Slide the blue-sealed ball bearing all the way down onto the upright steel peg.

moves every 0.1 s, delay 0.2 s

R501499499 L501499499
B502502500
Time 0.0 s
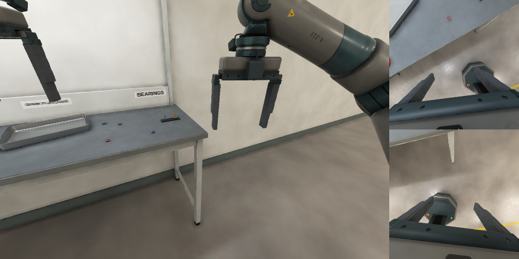C527 R532544340500600500600500508128e605515322 L399523335500600500600500508128e379476254

B508506500
B516512500
L498501501 B523518500
B531523500
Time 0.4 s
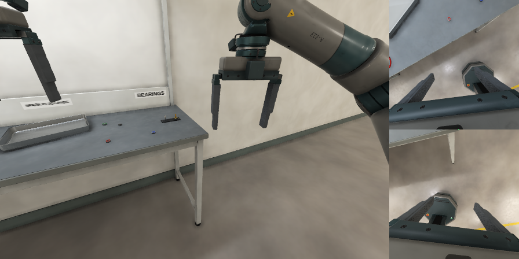C527 R532543341500600500600500508128e604515323 L399523335500600500600500508128e378476255

B538528500
R499499499 B543533500
B548537500
B552539500
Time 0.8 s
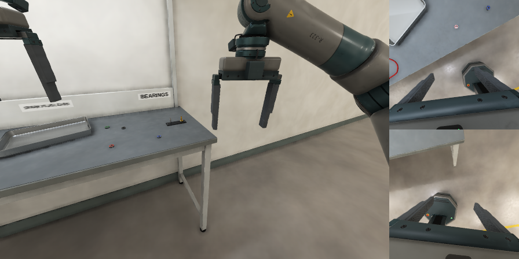C527 R532544341500600500600500508128e604515323 L398523335500600500600500508128e378476255

B555541500
B556543500
B557544500
B557543500
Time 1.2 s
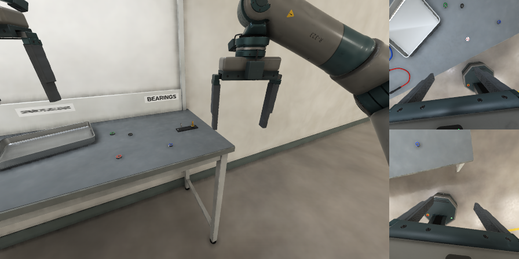C527 R532544341500600500600500508128e607515320 L399523335500600500600500508128e381476251

B555541500
B551539500
B547536499
B543532499
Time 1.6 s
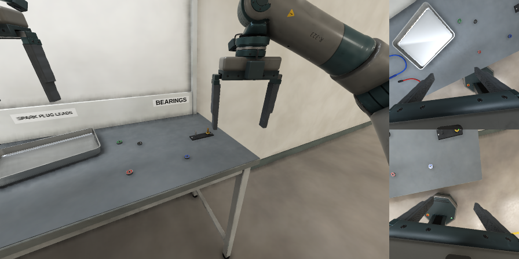C527 R532544340500600500600500508128e605515322 L399524334500600500600500508128e379476254

B537528500
B530523501
B523517500
B515511500
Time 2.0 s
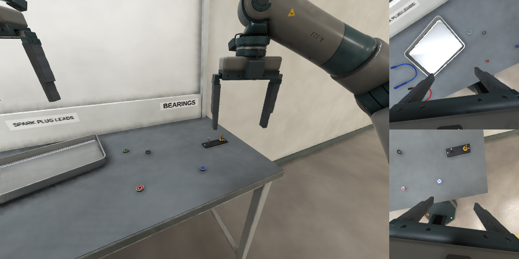C527 R532544340500600500600500508128e605515322 L399524334500600499600500508128e379476253

B507506500
hold
hold
hold
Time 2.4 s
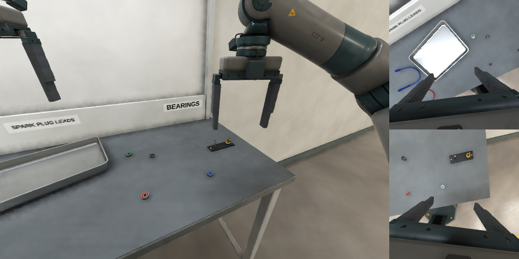C527 R532543340500600500600500508128e605515322 L399523334500600500600500508128e379476253

hold
hold
hold
hold
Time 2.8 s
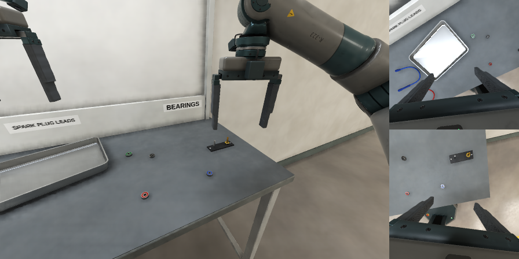C527 R532544340500600500600500508128e605515322 L399523335500600500600500508128e379476254

R494506500500500500481e498498500
R487515502500500500463e496494499
R477526503e492490499
R471534504500500500480e489488499
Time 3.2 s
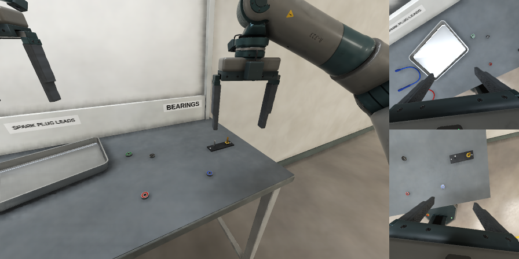C527 R530545341500600500600500508093e604514322 L399523334500600500600500508128e379476254

R468542505e486487499
R469548505501500501481e485495504
R473553505e486507510
R478555503501500501496
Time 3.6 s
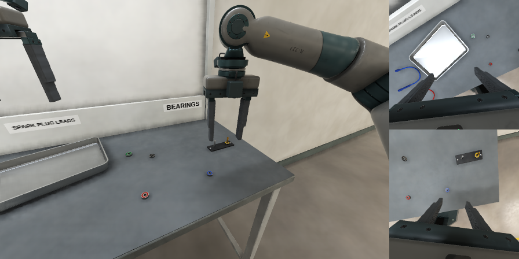C527 R521558343501600499600499508054e600510322 L399523334500600500600500508128e379476254

R485553502
R491547501
R496536500
R498526499
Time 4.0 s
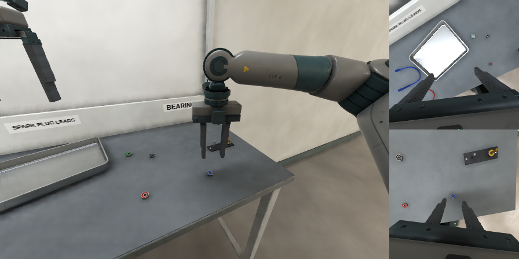C527 R515575344501600500600499508050e597516326 L399523334500600500600500508128e379476254

R500515499
hold
hold
hold
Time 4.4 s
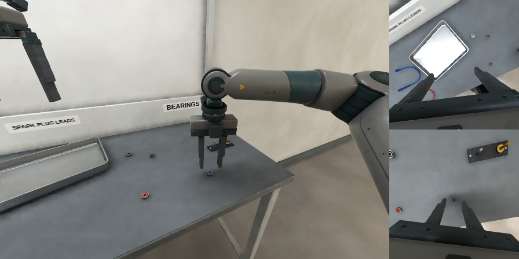C527 R514582344500600500600500508050e597520328 L399523334500600500600500508128e379476254

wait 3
R501499498
hold
hold
R501498499
hold
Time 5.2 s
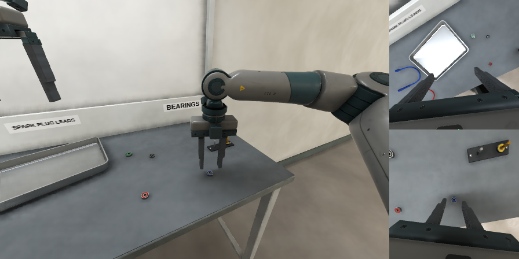C527 R514582344500600500600500508050e598520328 L399523334500600500600500508128e379476254

hold
hold
R501507500500500500494
R501515500500500500488e500507503
R501521500e500510504
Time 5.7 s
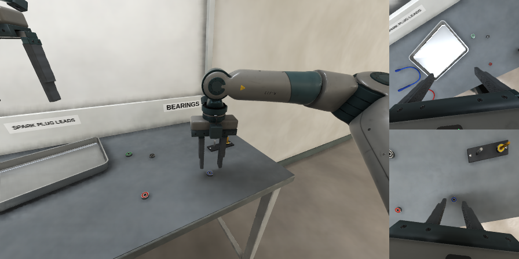C527 R514582344500600500600500508044e598520328 L399523334500600500600500508128e379476254

R500521499e500510504
R500517499
R500512499
R501507499
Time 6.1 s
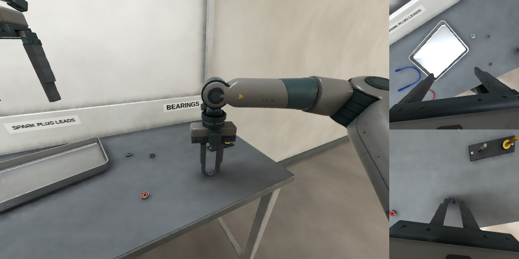C527 R514589344500600500600500508038e598523329 L399523334500600500600500508128e379476254

hold
hold
hold
R500499499500500500462
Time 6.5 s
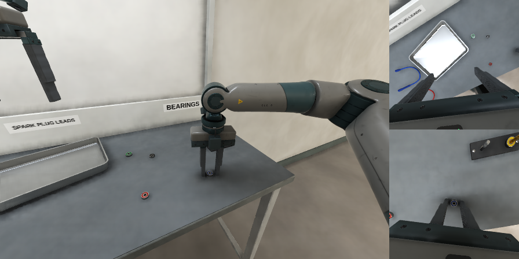C527 R514591344500600500600500508038e598524330 L399523334500600500600500508128e379476254

hold
hold
hold
R501497499
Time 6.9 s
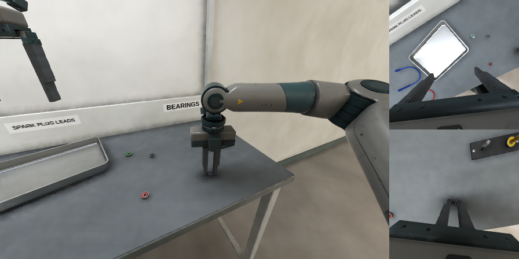C527 R514591344500600500600500508022e598524330 L399523334500600500600500508128e379476254

R501492499
R501484500
R501475501
R502470505
R503467509
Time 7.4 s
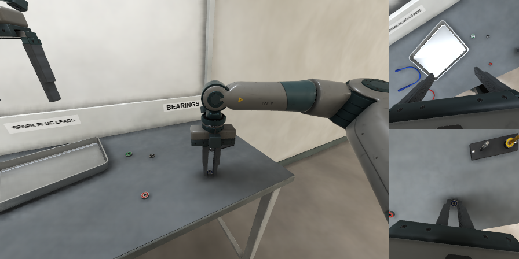C527 R514589344500600500600500508022e598523329 L399523334500600500600500508128e379476254

R504471513
R504477515e497491497
R504485513e497493498
hold
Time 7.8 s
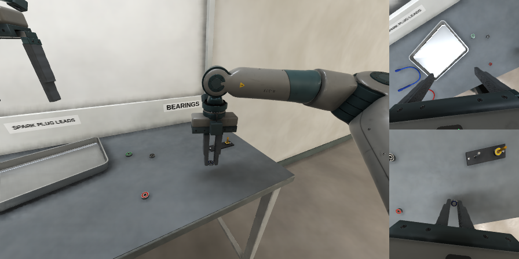C527 R515579347500600500600500508022e597519328 L399523334500600500600500508128e379476254

hold
R501499501
hold
hold
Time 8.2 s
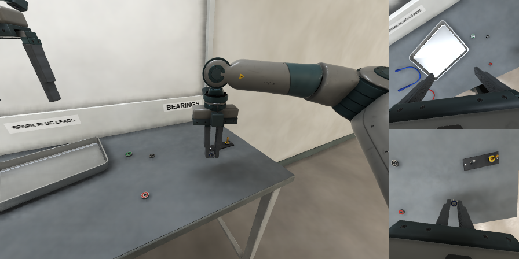C527 R516576350500600500600500508022e597518327 L399523334500600500600500508128e379476254

R503498509
R505497520
R508496533
R510495543
R512494552
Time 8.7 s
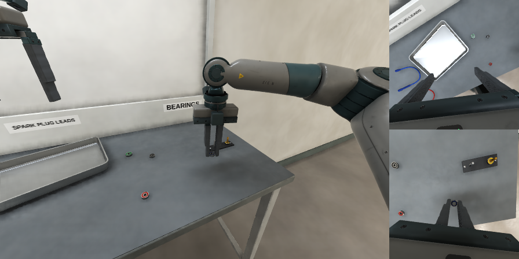C527 R516575354500600500600500508022e596519328 L399523334500600500600500508128e379476254

R514494557e486506508
R514497557e484506508
R513501552
R510508540
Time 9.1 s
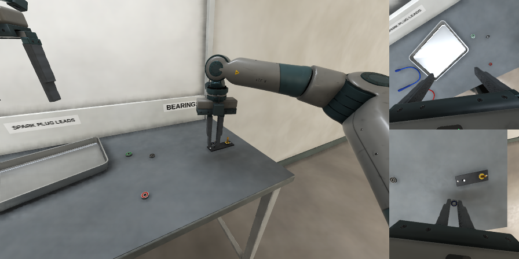C527 R520574370500600499600500508022e593521330 L399523334500600500600500508128e379476254

R507514528
R504516515
R502513507
R501507501
